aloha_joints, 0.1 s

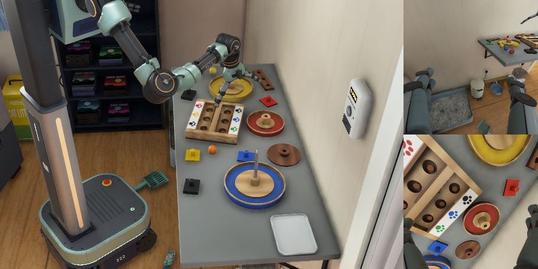R joints 2 46 101 40 -89 12, 476 -462 117, 21 -8 -97, 97 -6 22, 126, tips 0 -102 125, 12 99 131, -12 100 130. L joints -8 44 85 119 -52 -4, 516 335 138, 61 -72 -34, -78 -62 -8, 126, tips 0 75 145, 12 -74 147, -12 -74 147. Torso joints 824. Base. Camera -654 -1603 1213, 50 60 -63, 77 -64 0
[-0.135, 0.775, 1.478, 2.075, -0.910, -0.076, 1.00, 0.000, 0.075, 0.145, 0.012, -0.074, 0.147, -0.012, -0.074, 0.147, 0.043, 0.796, 1.767, 0.704, -1.547, 0.202, 1.00, 0.000, -0.102, 0.125, 0.012, 0.099, 0.131, -0.012, 0.100, 0.130, 0.824, 0.000, 0.000, 0.000]

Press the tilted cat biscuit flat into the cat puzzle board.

[-0.132, 0.772, 1.475, 2.072, -0.911, -0.074, 1.00, 0.000, 0.075, 0.145, 0.012, -0.074, 0.147, -0.012, -0.074, 0.147, -0.138, 0.928, 1.852, 0.831, -1.400, 0.299, 1.00, 0.000, -0.102, 0.125, 0.012, 0.102, 0.128, -0.012, 0.102, 0.128, 0.824, 0.000, 0.000, 0.000]
